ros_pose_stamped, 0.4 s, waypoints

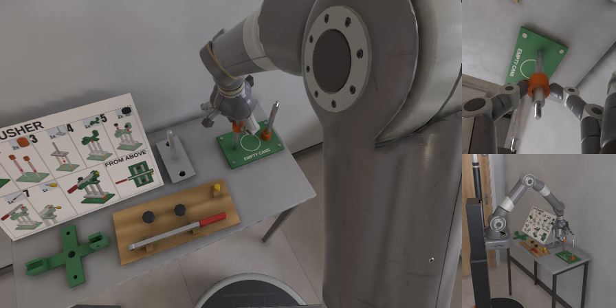R 631 91 162, 15 -17 -97, 74 68 -1, 29, tips 0 -28 176, 30 111 168, 0 24 178, -30 113 167. Base. Camera 169 170 804, 49 -8 -87, -4 -100 7
pose: {position: {x: 0.6311, y: 0.0908, z: 0.1621}, orientation: {x: 0.399, y: 0.910, z: -0.049, w: 0.103}}
gripper: {position: 0.0291}
thumb: {thumb_x: 0.0000, thumb_y: -0.0280, thumb_z: 0.1756}
index: {index_x: 0.0303, index_y: 0.1108, index_z: 0.1682}
middle: {middle_x: 0.0000, middle_y: 0.0244, middle_z: 0.1781}
ring: {ring_x: -0.0303, ring_y: 0.1129, ring_z: 0.1668}
base: {forward: 0.0000, left: 0.0000, turn_left: 0.000}

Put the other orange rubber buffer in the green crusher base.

pose: {position: {x: 0.6297, y: 0.0940, z: 0.0986}, orientation: {x: 0.384, y: 0.879, z: -0.113, w: 0.258}}
gripper: {position: 0.0138}
thumb: {thumb_x: 0.0000, thumb_y: -0.0251, thumb_z: 0.1755}
index: {index_x: 0.0303, index_y: 0.1164, index_z: 0.1634}
middle: {middle_x: 0.0000, middle_y: 0.0190, middle_z: 0.1766}
ring: {ring_x: -0.0303, ring_y: 0.1167, ring_z: 0.1638}
base: {forward: 0.0001, left: 0.0000, turn_left: -0.001}
